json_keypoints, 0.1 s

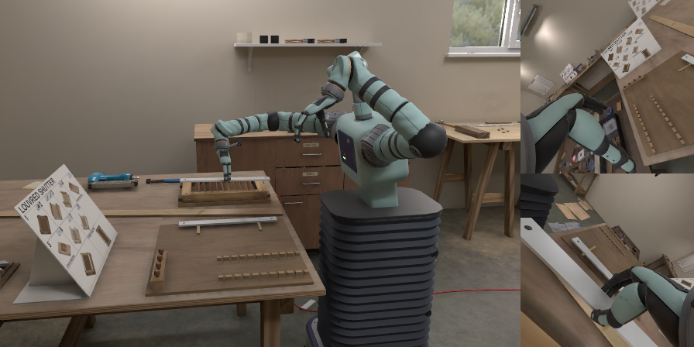R 561 -153 931, 0 0 -100, -1 100 0, 29, tips 13 18 104, 20 60 106, 6 60 105. L 342 375 1200, 0 0 -100, -94 -34 1, 81, tips 13 10 103, 18 -89 104, 3 -90 105. Base. Camera 630 1552 1441, -11 -95 -28, -99 12 0
{"right": {"points": [560.1, -153.6, 1051.0, 560.9, -178.0, 930.9, 560.3, -128.7, 931.0], "thumb": [12.7, 18.3, 104.4], "index": [19.6, 60.1, 105.6], "middle": [5.8, 60.3, 105.1]}, "left": {"points": [342.5, 375.2, 1320.1, 294.8, 357.6, 1200.4, 389.4, 391.6, 1199.9], "thumb": [12.7, 10.3, 103.3], "index": [17.8, -89.1, 104.3], "middle": [3.4, -89.5, 105.2]}, "base": [0.0, 0.0, 0.000]}

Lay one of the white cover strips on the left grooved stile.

{"right": {"points": [560.6, -208.6, 1038.5, 560.5, -226.4, 918.6, 560.1, -191.6, 918.5], "thumb": [13.5, 30.7, 101.6], "index": [18.8, 52.7, 104.2], "middle": [5.5, 53.7, 103.1]}, "left": {"points": [342.7, 374.7, 1320.0, 294.8, 357.2, 1200.3, 389.4, 391.3, 1199.7]}, "base": [0.0, -0.1, 0.000]}
